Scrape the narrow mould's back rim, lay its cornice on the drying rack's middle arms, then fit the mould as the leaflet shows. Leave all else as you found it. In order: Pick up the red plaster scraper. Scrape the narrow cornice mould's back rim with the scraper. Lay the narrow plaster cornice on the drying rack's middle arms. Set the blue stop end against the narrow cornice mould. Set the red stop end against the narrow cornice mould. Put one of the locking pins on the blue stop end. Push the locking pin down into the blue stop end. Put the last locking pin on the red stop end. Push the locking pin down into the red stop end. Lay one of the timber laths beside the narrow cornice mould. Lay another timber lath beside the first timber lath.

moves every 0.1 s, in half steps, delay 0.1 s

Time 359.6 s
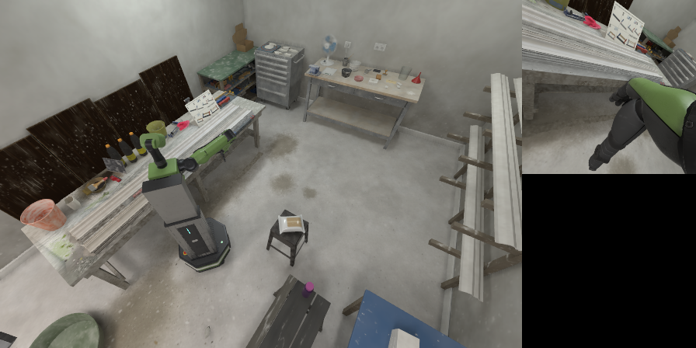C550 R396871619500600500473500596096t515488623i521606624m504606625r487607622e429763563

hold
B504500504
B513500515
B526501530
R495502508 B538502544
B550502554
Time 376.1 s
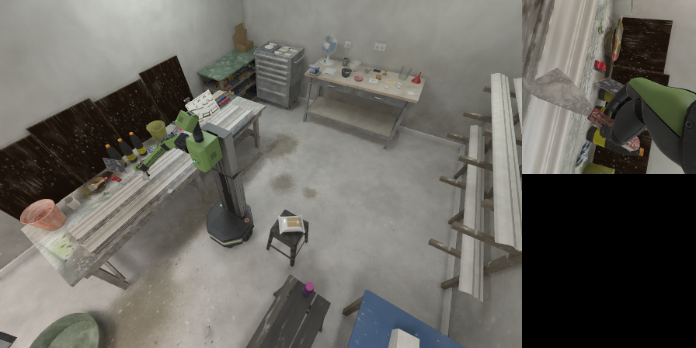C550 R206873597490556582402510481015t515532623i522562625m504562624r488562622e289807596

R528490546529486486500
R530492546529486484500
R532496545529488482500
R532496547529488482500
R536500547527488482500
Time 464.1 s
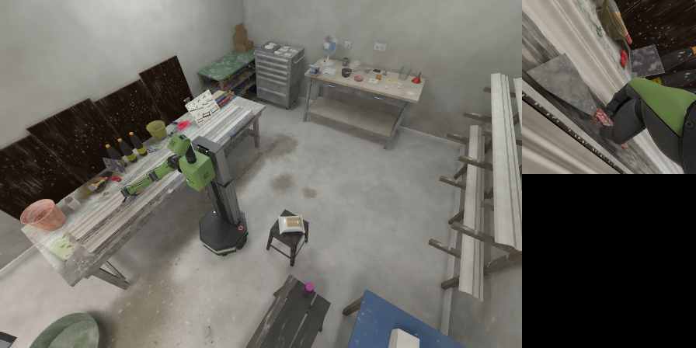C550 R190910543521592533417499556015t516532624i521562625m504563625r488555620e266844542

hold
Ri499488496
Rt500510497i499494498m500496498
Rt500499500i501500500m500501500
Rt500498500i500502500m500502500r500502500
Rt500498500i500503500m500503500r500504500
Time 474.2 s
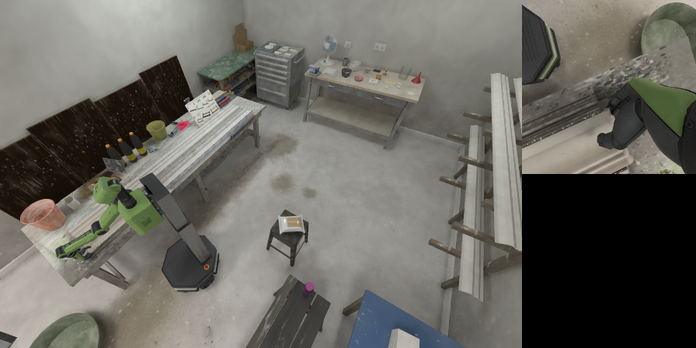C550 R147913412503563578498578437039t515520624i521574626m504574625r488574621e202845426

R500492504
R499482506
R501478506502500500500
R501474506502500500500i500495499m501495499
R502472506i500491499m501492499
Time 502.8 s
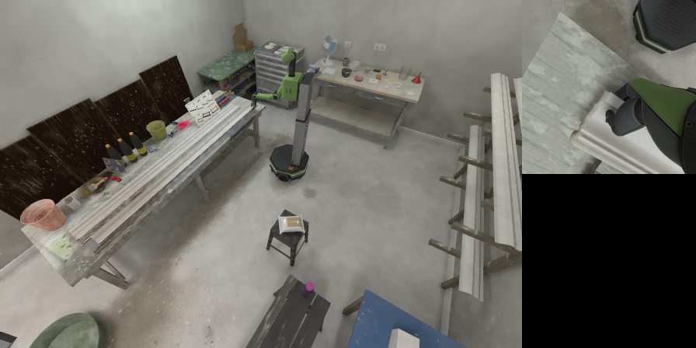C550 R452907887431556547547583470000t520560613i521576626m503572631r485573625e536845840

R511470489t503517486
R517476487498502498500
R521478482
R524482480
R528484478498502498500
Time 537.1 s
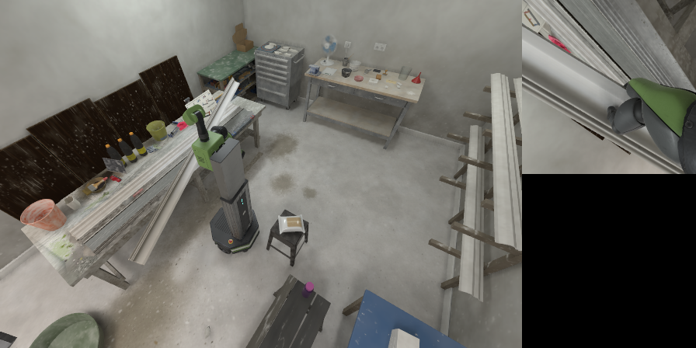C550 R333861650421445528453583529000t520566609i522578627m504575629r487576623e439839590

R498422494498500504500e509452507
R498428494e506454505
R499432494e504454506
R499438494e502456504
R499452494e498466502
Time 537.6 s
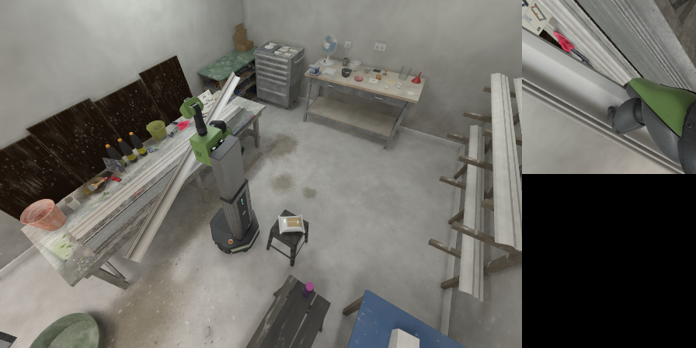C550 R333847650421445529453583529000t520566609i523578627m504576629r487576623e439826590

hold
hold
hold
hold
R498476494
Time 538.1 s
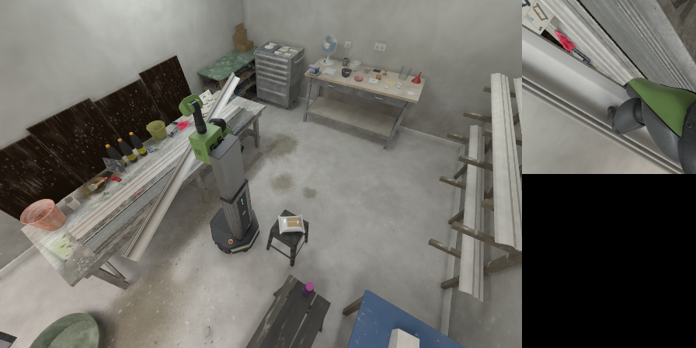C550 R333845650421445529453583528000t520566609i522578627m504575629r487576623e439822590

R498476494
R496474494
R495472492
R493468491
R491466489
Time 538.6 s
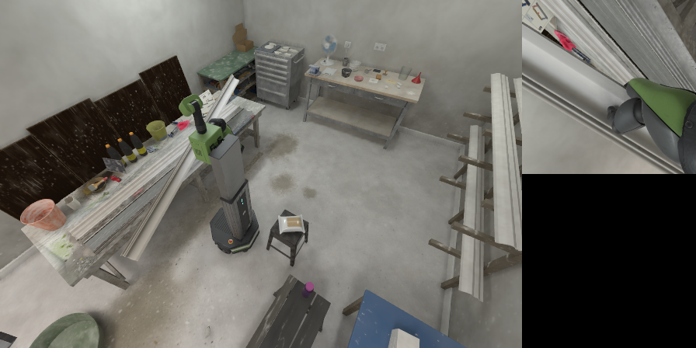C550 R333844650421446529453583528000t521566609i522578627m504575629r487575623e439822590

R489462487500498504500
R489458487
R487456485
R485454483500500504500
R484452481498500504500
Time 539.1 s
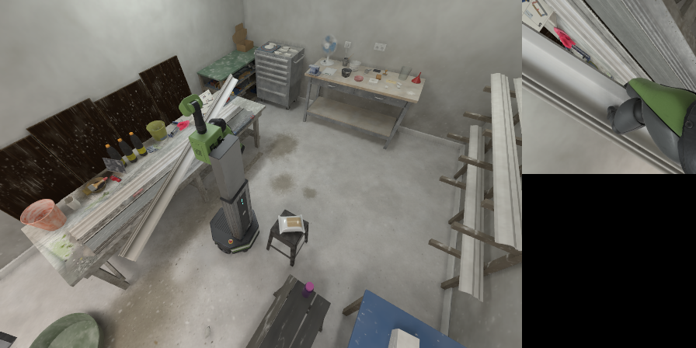C550 R331840648421446529452584527000t521566609i522578627m504575629r487575623e440821589

R486448481498500504500
R486444479498500504500
R488442479498500504500
R488442477497498506500
R490442477
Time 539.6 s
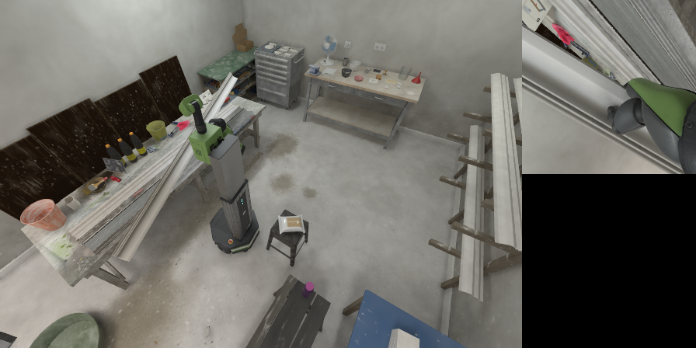C550 R329831644422446530452584525000t520566609i522578627m504575629r487576623e441821588

R492440477498498504500
R494438476496498504500
R496438476
R498440476497498506500
R500444478
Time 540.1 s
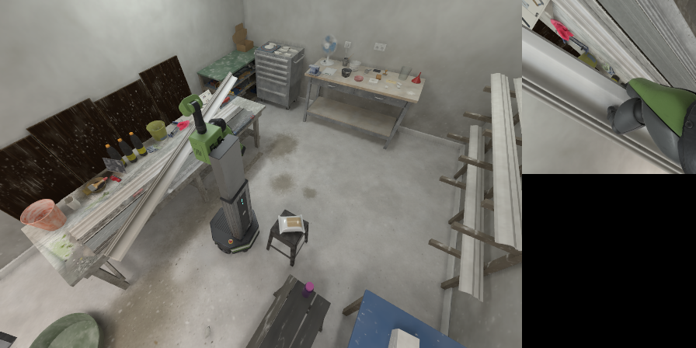C550 R327822639422446532451584523000t521566609i523578627m504575629r487576623e442821586

R500446480498498504500
R500446480498498504500
R502448482
R502452482498498504500
R503456484498498504500
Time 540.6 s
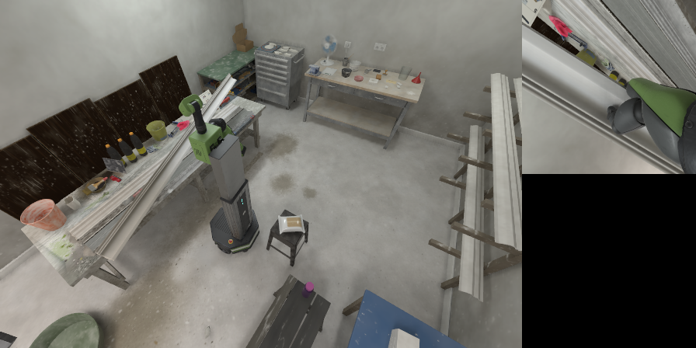C550 R327814635422446533450584520000t521566609i523578627m504575629r487576623e443821585

R503460486
R501466488
R501470490
R501472492500498504500
hold
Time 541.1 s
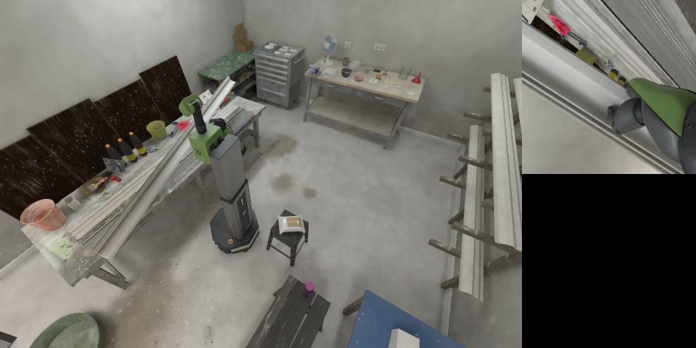C550 R328811634423446533450584519000t521566609i522578627m504575629r488575623e444821584

R499476492500500504500
hold
hold
B502500498
R499476494 B510500492
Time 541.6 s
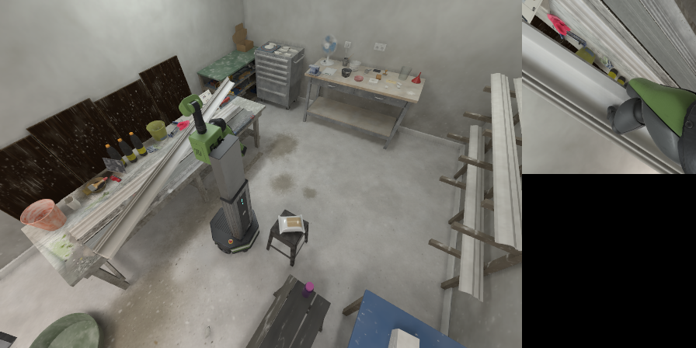C550 R328810633423446533449584519000t521566609i522578627m504575629r487575623e445821585

B523500483
B536499474
B547499465
B555498460
B560498456
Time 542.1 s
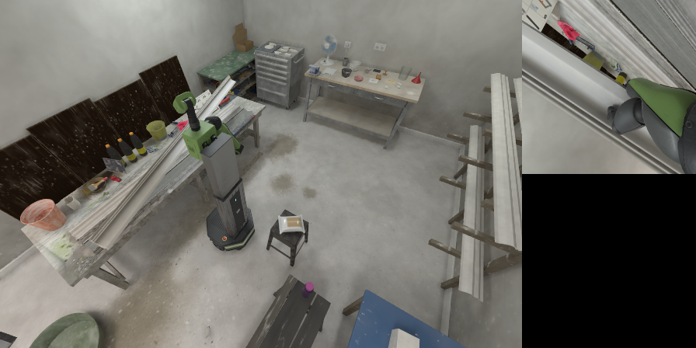C550 R323810649426446539451584523000t520566609i522578627m504575629r487574623e437820590

R494480495 B561497456
B560497457
R491480493498506504500r501490498 B555498461
Rr501492498 B547498468
B537499473
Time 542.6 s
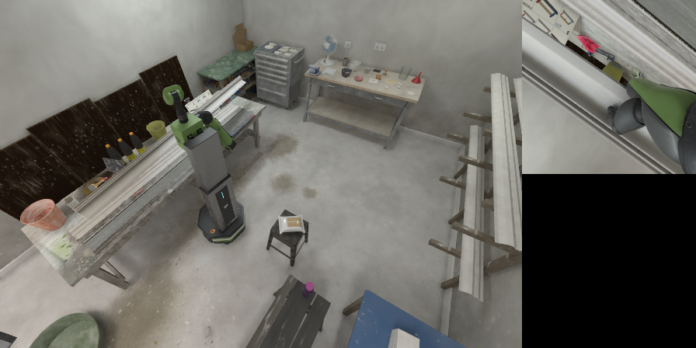C550 R317811679433446551455584530000t521566609i522579627m504574629r487573623e421820602

B525499483
B512500493
hold
hold
hold
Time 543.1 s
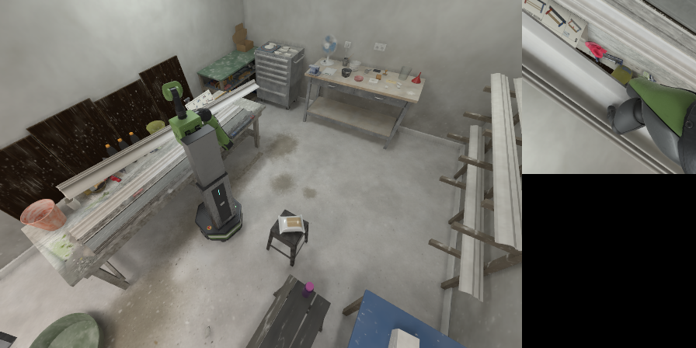C550 R318811689437446557457584532000t522566608i522579627m505576629r488576623e411822604

hold
hold
R498478496504494502500
hold
hold
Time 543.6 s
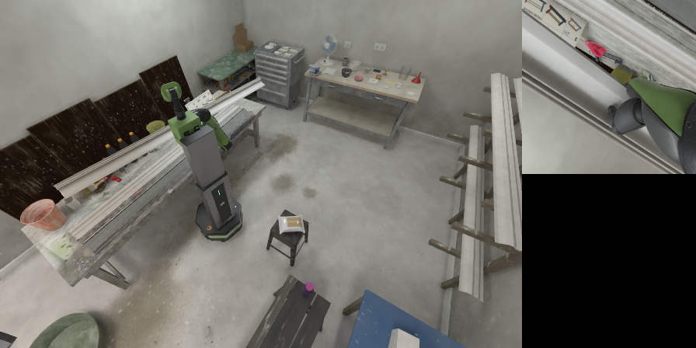C550 R316810687437446556457584533000t521567608i522578627m505577629r488578624e411822603

hold
R483488491500498500500
Re499500506 B496500498
Re502488506 B488500492
Re504476504 B479500484
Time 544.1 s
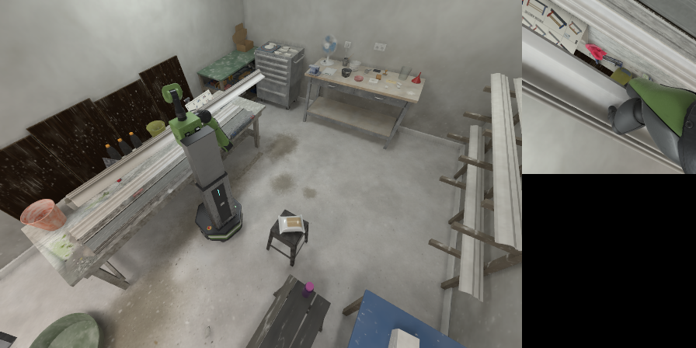C550 R317812687436448557459585533000t520567608i522578627m504577629r488580623e411825604

Re498480498 B469501478
Re495482492 B460501471
Re493484489 B453501467
Re487486485 B446502462
Re481488484 B441502457
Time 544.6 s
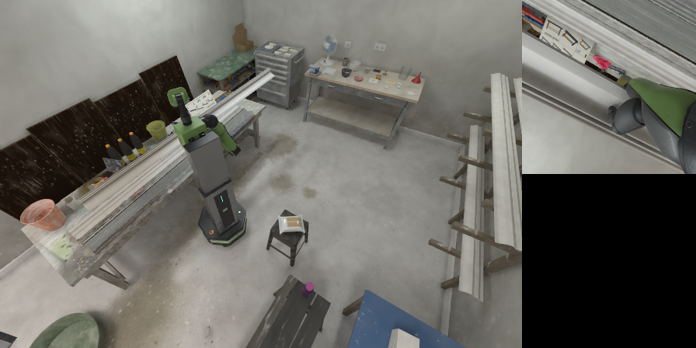C550 R344812676441447561462585537000t520566608i522578627m504577629r487579623e430823588

Re476490482 B437503455
R491476491e472492480 B435503453
Re470492482 B432503453
R490478497498504504500e473494488 B432503453
R488476495500504504500 B433503452
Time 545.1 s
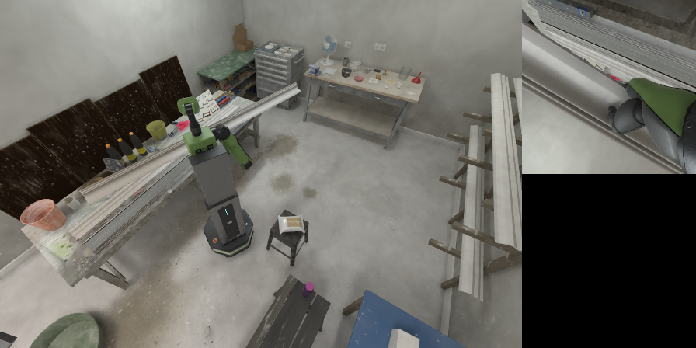C550 R388812649454447571469585543000t520567608i522579627m504576629r488577623e456823548

B435503454
B439503457
B444502460
B450502465
B457501470
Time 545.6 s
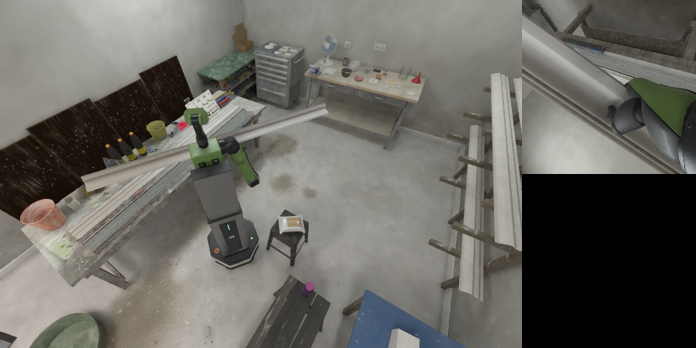C550 R423812617469447579476585547000t521567608i522579627m504576629r488577623e470822504

B465501476
R496476498504498500500 B474501481
B483501487
B492500495
hold
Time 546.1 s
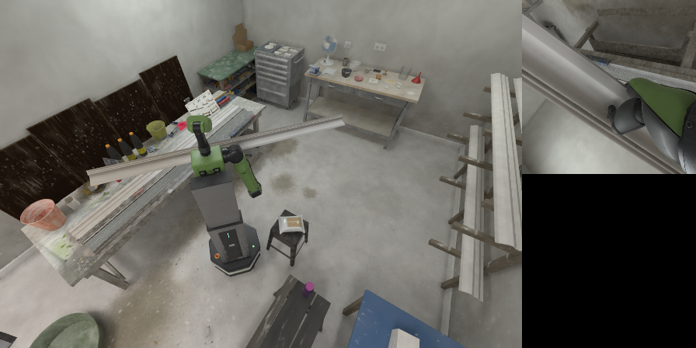C550 R436812600476448582480585549000t521567607i522579627m504576629r488578623e475823481

hold
hold
hold
hold
R505474490504494502500
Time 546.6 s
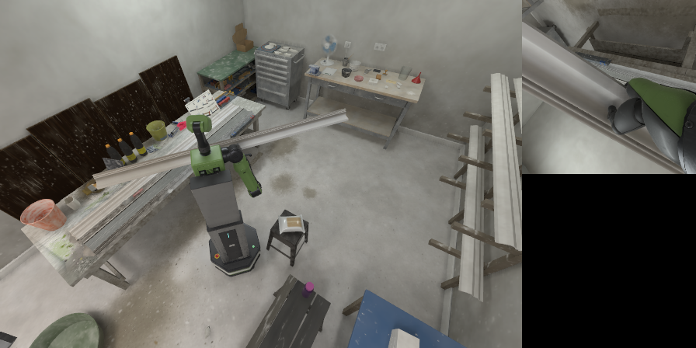C550 R436812601475448582481585549000t520567608i522579627m504577629r488579623e475823481

R501476494
Re508496501
Re498488498
R498486496500498502500
R496490496498500502500e496502498
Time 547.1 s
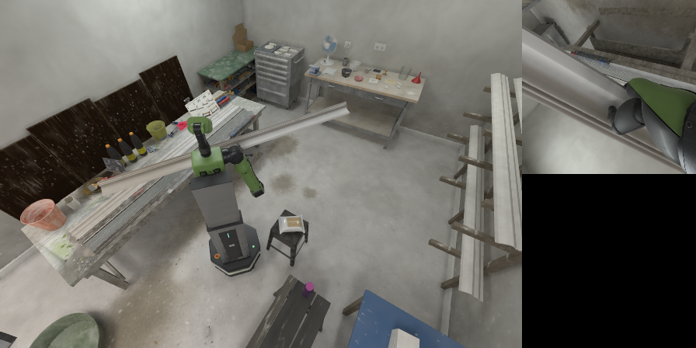C550 R437812601473447581481585549000t520567608i522578627m504577629r488580623e479824482

R496484496e490494495
Re494494499 B501500499
B504500498
B508500496
B513500494
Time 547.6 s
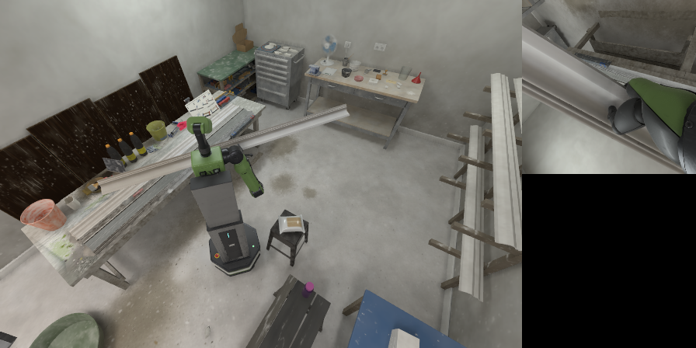C550 R437813601474448582482586548000t520567608i522578627m504577629r488579623e478824482

B516500491
B519500489
B523500487
B527500486
B530499484
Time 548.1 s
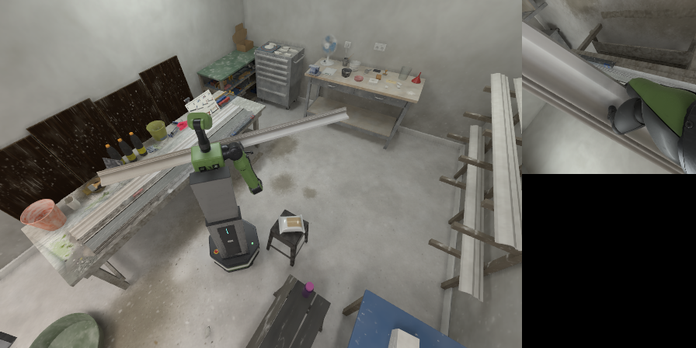C550 R440813611477448583483586549000t520567608i522579627m504576629r488578623e476824489

R494478501502500502500 B534499482
B537499482
R494478499 B540499481
B543499479
B546499478
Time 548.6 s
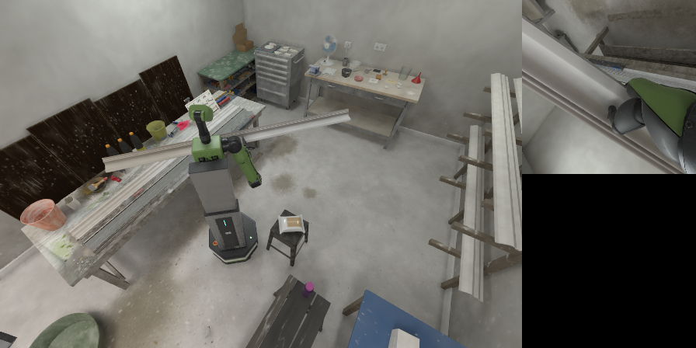C550 R446813628483449584486586550000t520567608i522579627m504576629r488577623e474824503

B549499476
B552499474
B554499472
B556498471
B559498470
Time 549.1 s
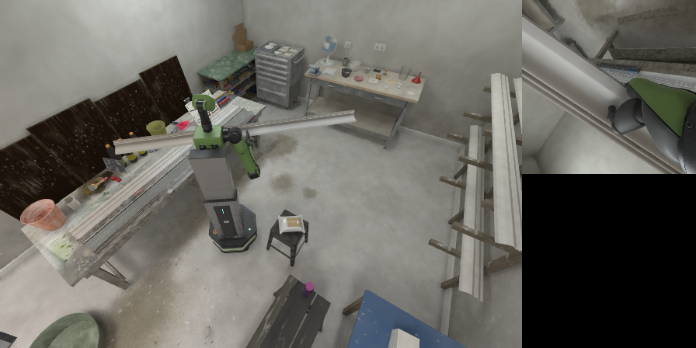C550 R456813651491449585491586551000t520567608i522579627m504576629r488577623e472824523

B562498470
B564498469
B566498468
B568498467
B569498465
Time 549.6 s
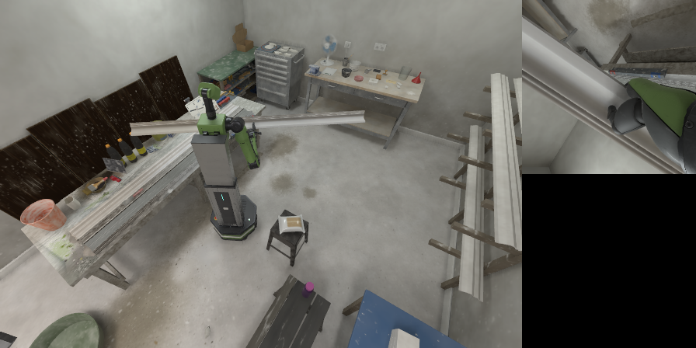C550 R471813679502449586498586551000t520567608i522579627m504576629r488577623e472824549

B570497464
B571497464
B573498465
R496478500502500500500 B574498465
B575497462
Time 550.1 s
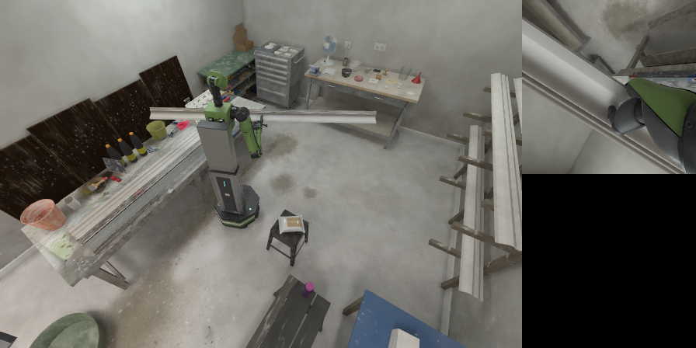C550 R493813707514449585505586551000t520567608i522579627m504576629r488578623e475824579

B575497462
B575497464
B575497464
B575497463
B575497463
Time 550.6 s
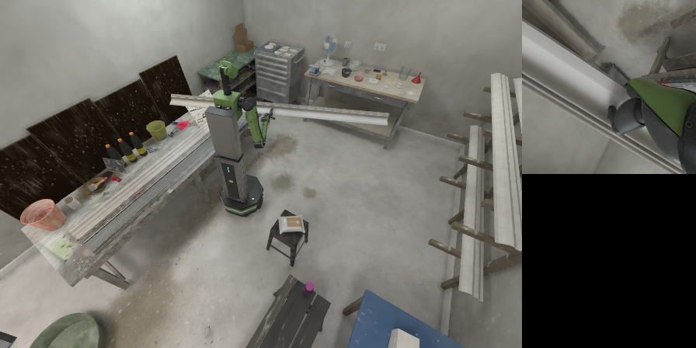C550 R520814734526449582513586549000t520567608i522579627m504576629r488578623e483824610

B575497463
B573497464
B572497465
B573497464
B572497465
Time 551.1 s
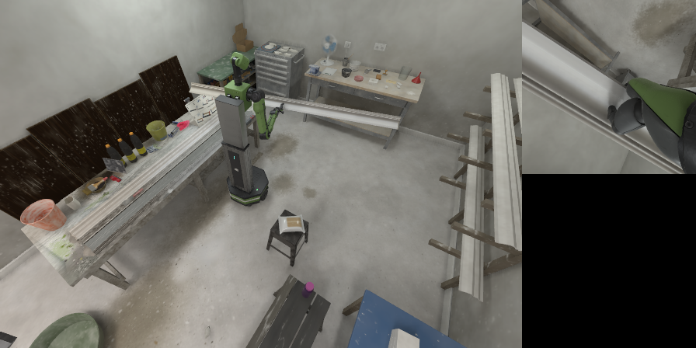C550 R550814756538449577520586547000t521567608i522579627m504576629r488578623e495825638

R496476498504498500500 B570497465
B569497465
B568498466
B566498468
R494476499504498500500 B563498468
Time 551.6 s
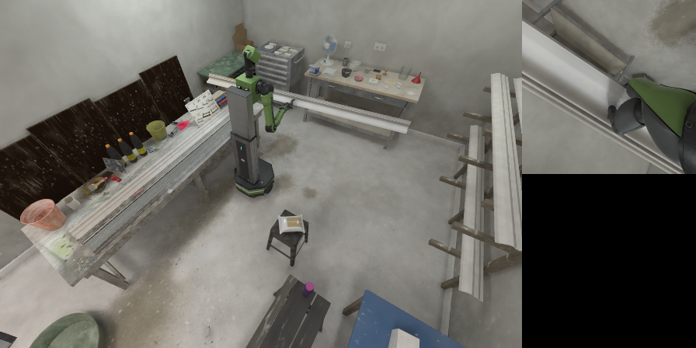C550 R580814772547449572526586544000t521567608i522579627m504576629r488578623e510825663

B561498469
B558498471
B555498473
B553498474
B550499476
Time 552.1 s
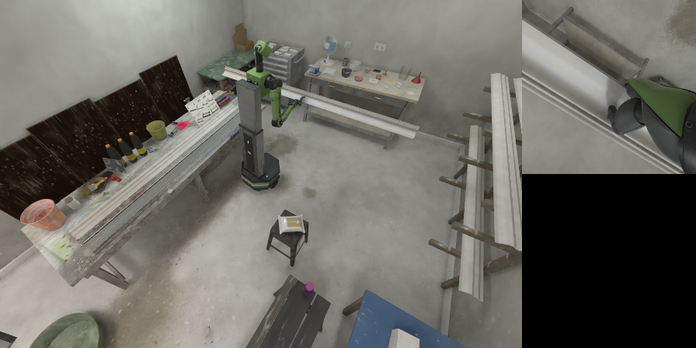C550 R607814782555449565531586541000t521567608i522579627m504576629r488578623e526825683

B546499478
B543499479
B540499480
B538499482
B535499483
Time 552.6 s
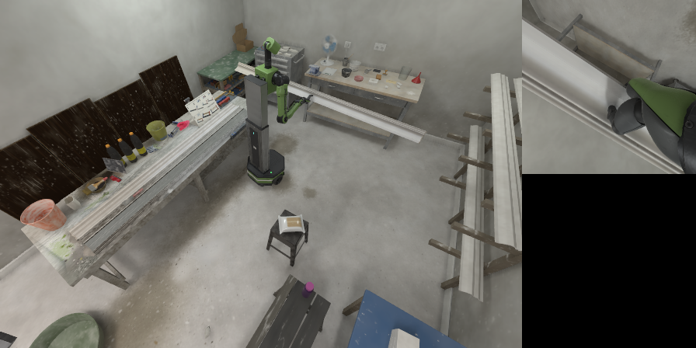C550 R629814789561449560534586538000t521567608i522579627m504576629r488578623e540825697

B531499486
B527499488
B524500490
B521500491
B518500492
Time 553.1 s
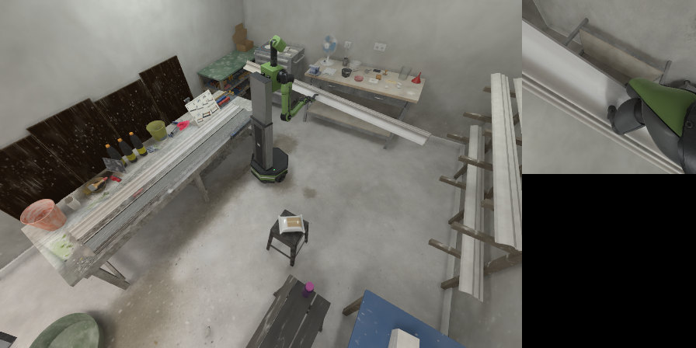C550 R643814792564449557536586536000t521567608i522579627m504576629r488578623e549825705

B514500493
B510500495
R492476497504496498500 B506500495
hold
hold
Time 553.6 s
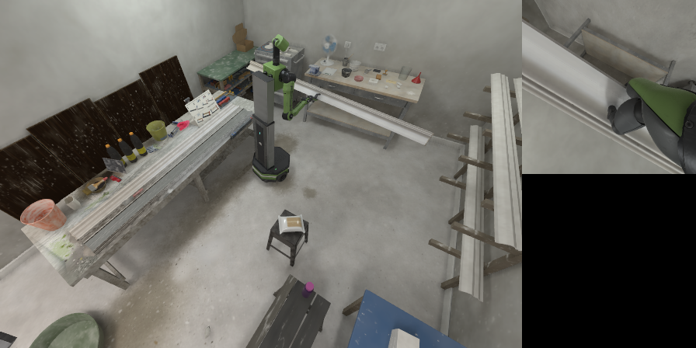C550 R648814793565448556537586536000t521567608i522579627m504576629r488578623e554825709

hold
hold
hold
hold
hold
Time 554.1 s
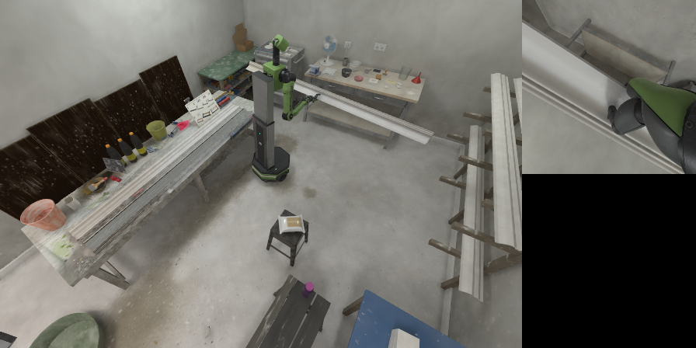C550 R648814792565448556537586536000t520567608i522579627m504576629r488578623e554824708

hold
hold
hold
R496486502502500502500
B502500498
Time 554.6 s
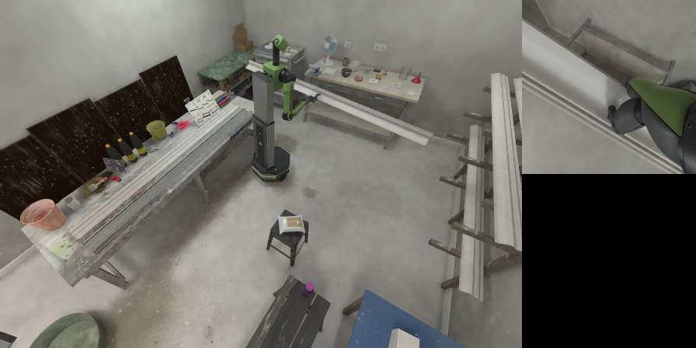C550 R648814792565448556537586536000t521567608i522579627m504576629r488578623e554824708

B507500495
B513500490
R499478506502500498500 B518500486
B523500483
B529500479
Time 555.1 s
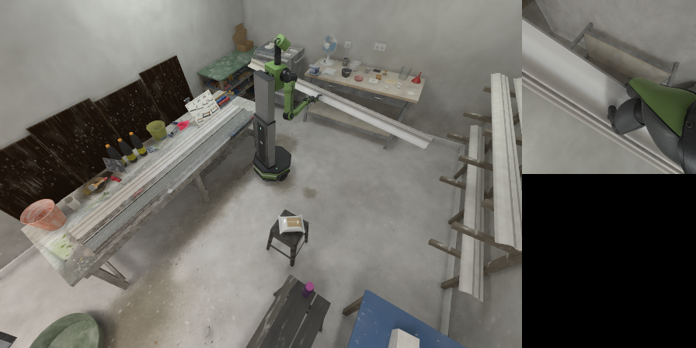C550 R654815790567449554538586534000t520567608i522579627m504576629r488577623e556824709

B534499475
R499478506 B538499470
B543499468
B547499464
B551498460
